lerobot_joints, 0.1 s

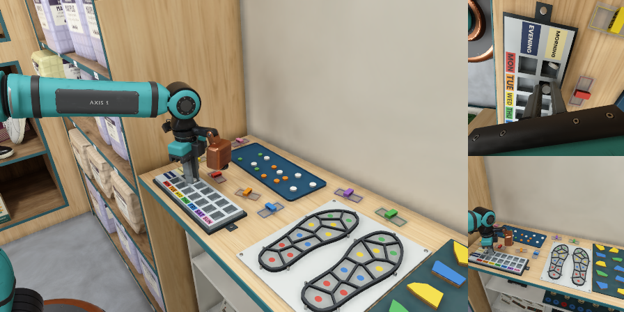R joints 7 -4 107 0 77 53, 606 -62 31, 0 0 -100, 87 50 0, 16. Camera 327 -867 523, 41 79 -46, 87 -49 -7
{"j1.pos": 6.5, "j2.pos": -4.2, "j3.pos": 106.7, "j4.pos": 0.1, "j5.pos": 77.4, "j6.pos": 53.3, "grip.pos": 15}

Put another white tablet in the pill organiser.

{"j1.pos": 6.6, "j2.pos": -4.2, "j3.pos": 106.7, "j4.pos": 0.1, "j5.pos": 77.4, "j6.pos": 53.3, "grip.pos": 25}
